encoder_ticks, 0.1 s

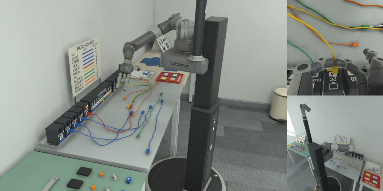R joints 62 86 61 106 -107 63 -80, 560 -79 77, 5 14 -99, -26 96 12, 0, tips 0 -13 158, 30 94 176, 0 8 161, -30 102 174. Torso joints 951. Base. Camera -506 1521 820, 45 -80 -40, -87 -50 1
2756,3027,2742,3255,832,2759,1136,0,0,-13,158,30,94,176,0,8,161,-30,102,174,951,0,0,2048

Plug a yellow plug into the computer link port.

2729,3045,2744,3215,835,2765,1124,1,0,-9,156,30,94,176,0,0,156,-30,108,170,948,0,0,2048
